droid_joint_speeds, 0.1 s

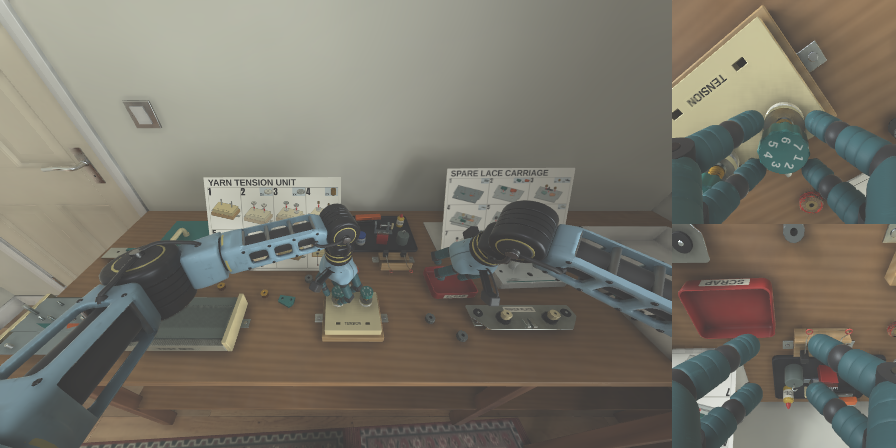R joints 61 72 -58 128 -114 84 143, 468 -267 183, 42 0 -91, 0 100 0, 30, tips 19 -23 131, 19 23 131, -19 23 131, -19 -23 131. L joints 77 13 -85 84 -103 91 124, 467 -6 95, 0 0 -100, 59 80 0, 25, tips 19 21 131, 19 -21 131, -19 -20 131, -19 21 131. Torso joints 683. Base. Head 0 40. Camera 139 -2 598, 76 0 -65, 0 -100 0

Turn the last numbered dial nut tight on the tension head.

[0.00, 0.00, 0.00, 0.00, 0.00, 0.00, 0.00, 0.73, 0.000, 0.000, 0.000, 0.000, 0.000, 0.000, 0.000, 0.000, 0.000, 0.000, 0.000, 0.000, -0.10, 0.00, 0.11, 0.01, -0.10, 0.07, 1.86, 0.77, 0.000, 0.000, 0.000, 0.000, 0.000, 0.000, 0.000, 0.000, 0.000, 0.000, 0.000, 0.000, 0.000, 0.000, 0.000, 0.00, 0.00, 0.00]
